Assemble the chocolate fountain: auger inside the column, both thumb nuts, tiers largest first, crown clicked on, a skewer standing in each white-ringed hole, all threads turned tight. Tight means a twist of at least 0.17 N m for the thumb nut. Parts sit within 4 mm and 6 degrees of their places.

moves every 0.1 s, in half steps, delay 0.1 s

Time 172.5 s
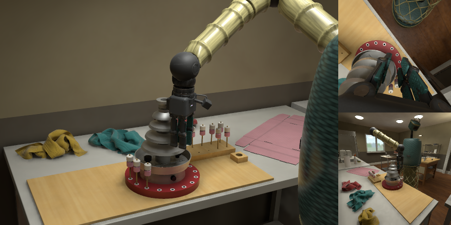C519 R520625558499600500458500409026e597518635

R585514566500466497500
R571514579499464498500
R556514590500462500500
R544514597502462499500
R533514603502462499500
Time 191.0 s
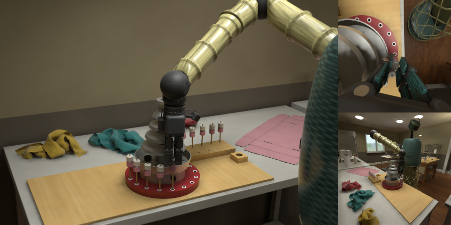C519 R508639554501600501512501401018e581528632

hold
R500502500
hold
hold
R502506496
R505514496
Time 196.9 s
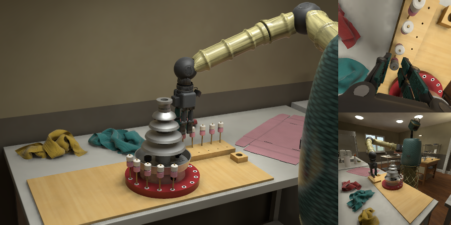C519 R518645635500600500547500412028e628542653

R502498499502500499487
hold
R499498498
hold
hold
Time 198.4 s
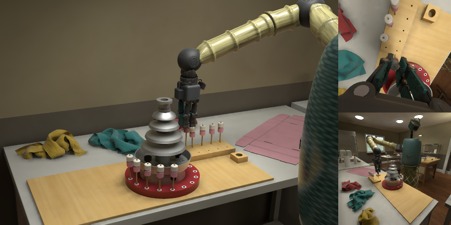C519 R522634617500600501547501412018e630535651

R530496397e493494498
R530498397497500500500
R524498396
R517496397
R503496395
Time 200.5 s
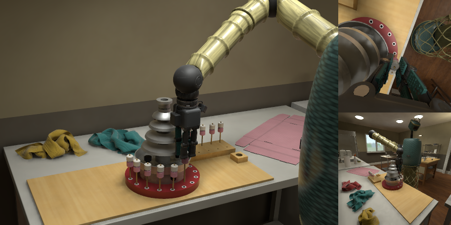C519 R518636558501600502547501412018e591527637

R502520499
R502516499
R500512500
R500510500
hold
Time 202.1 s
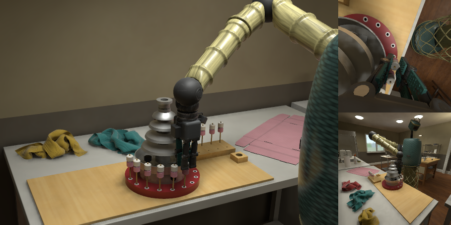C519 R519644558502600503547501412018e588530637

R500500500499500498508
hold
R499496498
R499478498
R504460502
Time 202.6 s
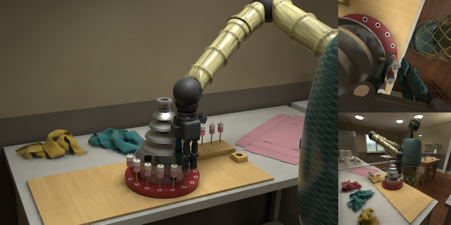C519 R519644558502600502547501412027e589530637

R523452520
R543454543e577486529
R553472566e599498540
R555490582e603510540
R545500592500500500500e605518538
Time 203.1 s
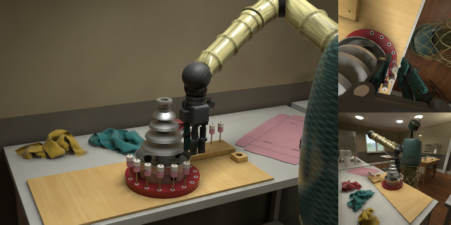C519 R528634570502600502547501412027e610527645

R531502597
R516504601500500500500
R505506602
R493506603500500500500
R486504604
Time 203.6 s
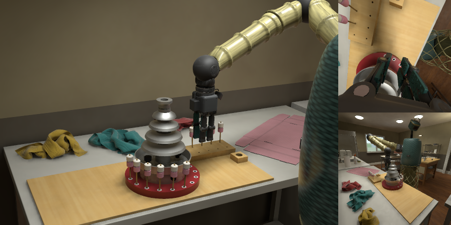C519 R534634597501600500547500412027e632533651

R482504605e533522510
R482504602501500502500
R484506598
R486504594
R489502578500500500500
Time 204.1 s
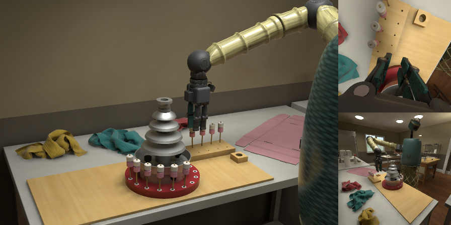C519 R529636626500600500547499412027e639538653

R496502564
R501502544
R502500526
R501500512
hold
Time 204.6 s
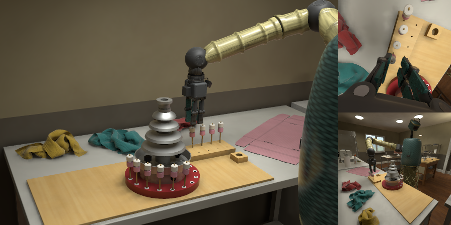C519 R528636639500600499547499412027e641540654

hold
hold
R494510499
R490524500501500502500
R492532499
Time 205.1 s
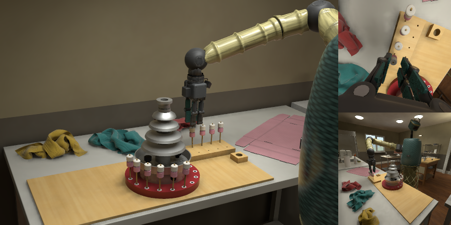C519 R527639640500600500547500412027e640541654

R496530498
R499522498
R500516497
R500508497
hold
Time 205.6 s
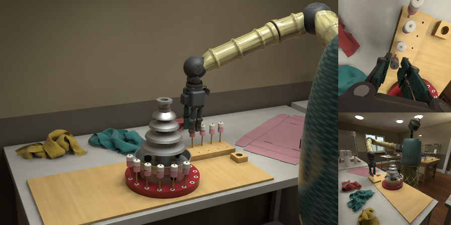C519 R527645639500600500547500412027e638543654

hold
R500498500500500500489
hold
R499500498
hold
R502500499
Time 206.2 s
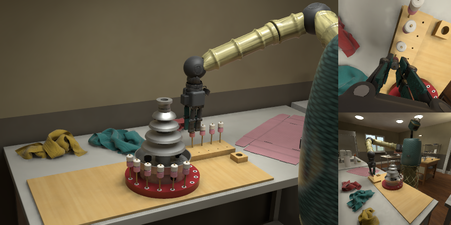C519 R527644640500600500547500412019e638543654

R506500498500500500496
R508484497
R505458496
R500446493
R498454484
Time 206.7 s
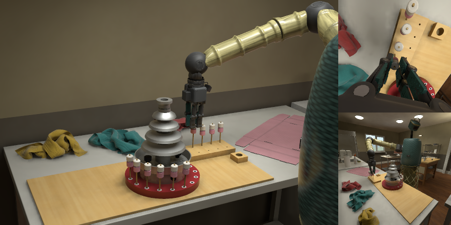C519 R528637639499600500547500412018e641540654

R499472463502498499500e500490497
R502486433502492499500e493494498
R506494412500490500500
R509496403500488500500
R511496399500484500500
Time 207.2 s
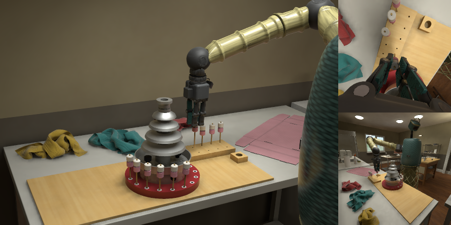C519 R529633621500600501553501415018e639537653

R511498399499482498500
R510498402497484500500
R508498401498484501500
R502496400498482501500
R495496401499482498500e440486488
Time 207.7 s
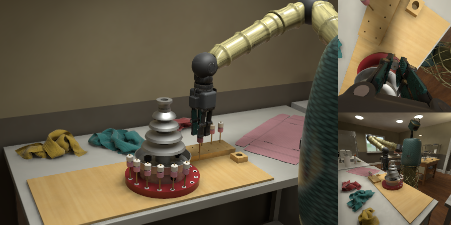C519 R532633593499600501567501426018e629532650

R486498403499486498500e431488485
R478498409498488501500
R476498423498490501500
R475498438500492500500
R479500456
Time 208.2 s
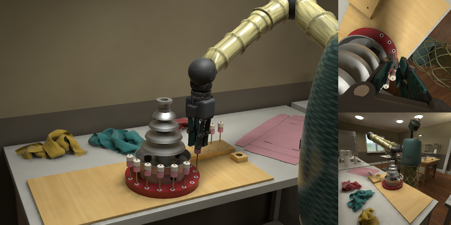C519 R527633571500600502575501433018e609528644

R483500471498498501500
R489498483498498501500
hold
hold
hold
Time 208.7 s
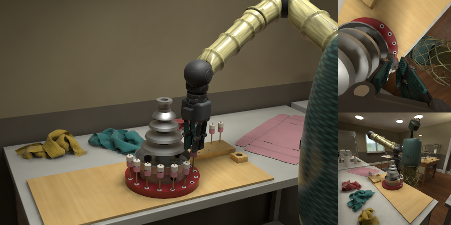C519 R525632566499600501575501434018e605527642

R498510501499500498500
R498520501497500500500
R500524500
R500522500
R499518498
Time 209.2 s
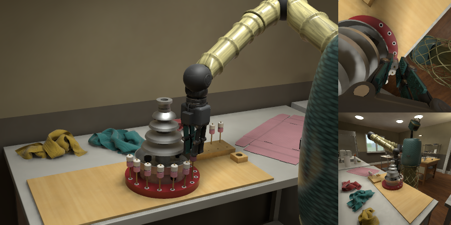C519 R525637567499600500575500434018e603530643

R499516498
R500514500
R502510499
R502504499
hold
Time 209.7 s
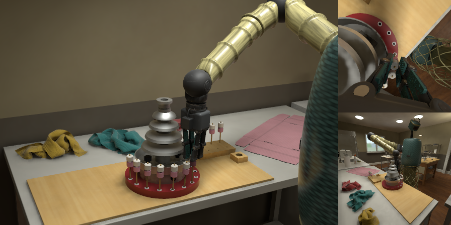C519 R525640566499600500575500434018e602531643

hold
R503508500
R506514501502500499500
R506516501e494512502
R503512500503500498500e490510500
R502510499
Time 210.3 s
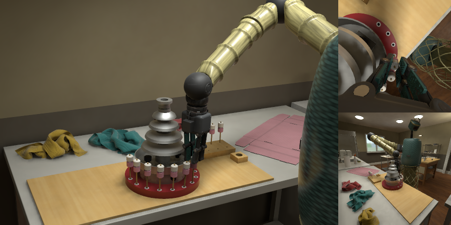C519 R526643567500600501575501434018e601533643

hold
hold
R500502500500500500510
hold
R500502500500500500508
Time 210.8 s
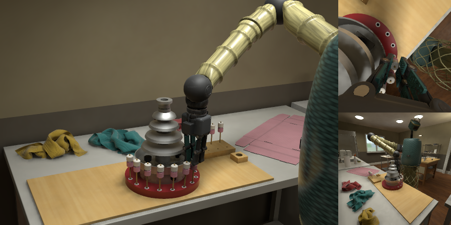C519 R526644567500600502575501434025e600533643

hold
R499494498
R499476498
R501456504
R511448532500502500500
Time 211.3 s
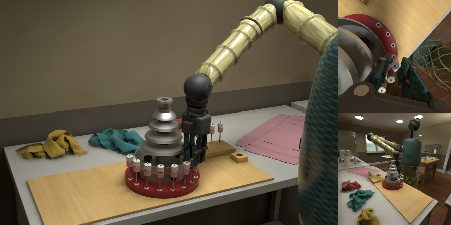C519 R526641567500600502575501434027e603530643

R522452561500506500500
R528472587499510498500
R526492601499514498500
R523502606500516500500e589526525
R518506607502516499500e583528523
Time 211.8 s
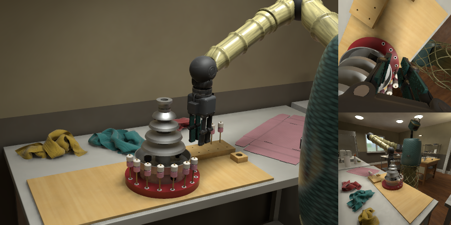C519 R531633588500600501569500428027e627532650

R516506606502516499500
R514508607500518500500
R510508608500518500500
R510506608502516499500
R510506606502516499500
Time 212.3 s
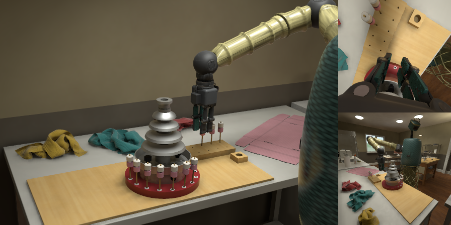C519 R535634618500600499557499418027e644538653

R508506600503514500500
R507504585503510500500
R507502568500508500500e522516503
R505502546
R505502529503502500500
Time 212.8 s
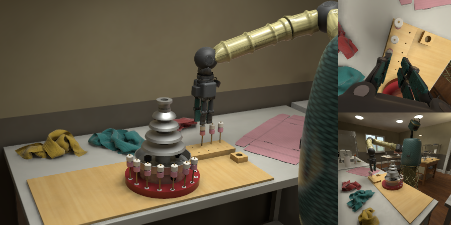C519 R537636642500600499548499412027e651542654

R503500513
hold
hold
hold
R498512501
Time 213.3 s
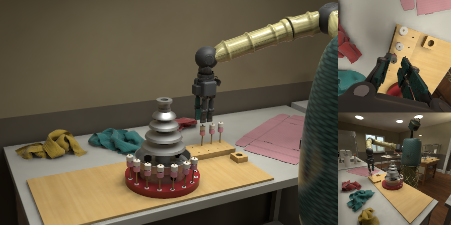C519 R538636644500600500547500412027e652542654

R498526504
R498532501
R499532498
R499524498
R499514498
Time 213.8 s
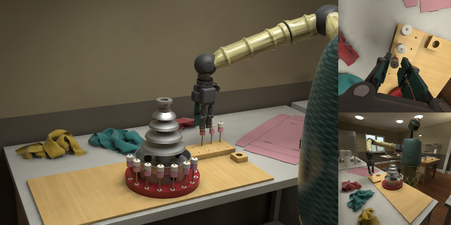C519 R537644645500600500547500412027e649544655

R500506497
hold
hold
R500500500500500500489
hold
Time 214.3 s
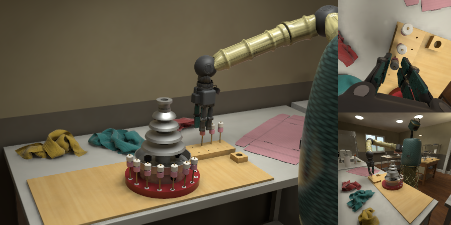C519 R537645645500600500547500412026e649545655

hold
hold
R500498497
R499498496500500500496
R501494494
R501472494
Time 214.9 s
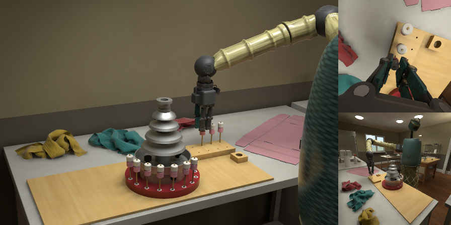C519 R537644645500600500547500412018e650544655

R499448496
R497448487
R495462471499496498500
R490480440500486500500
R485490411500476500500e470486497
